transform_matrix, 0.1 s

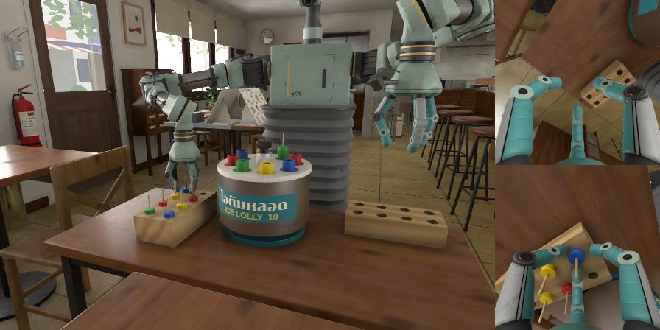R 397 -341 805, 0 0 -100, -36 93 0, 43, tips 0 -29 146, 26 15 146, -26 15 146. L 580 239 1008, 0 0 -100, -39 -92 0, 56, tips 0 36 147, 31 -18 147, -31 -18 147. Base. Camera 1276 107 1129, -93 -26 -25, -27 96 -1
right matrix: -0.933 -0.360 -0.003 0.397 -0.360 0.933 0.000 -0.341 0.003 0.001 -1.000 0.805; gripper: 0.043; thumb: 0.000 -0.029 0.146; index: 0.026 0.015 0.146; middle: -0.026 0.015 0.146
left matrix: 0.921 -0.391 -0.003 0.580 -0.391 -0.921 -0.001 0.239 -0.002 0.002 -1.000 1.008; gripper: 0.056; thumb: 0.000 0.036 0.147; index: 0.031 -0.018 0.147; middle: -0.031 -0.018 0.147
base: 0.000 0.000 0.000

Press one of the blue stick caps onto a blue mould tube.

right matrix: -0.933 -0.360 0.000 0.397 -0.360 0.933 0.000 -0.341 0.000 0.000 -1.000 0.803; gripper: 0.039; thumb: 0.000 -0.026 0.145; index: 0.023 0.013 0.145; middle: -0.022 0.013 0.145
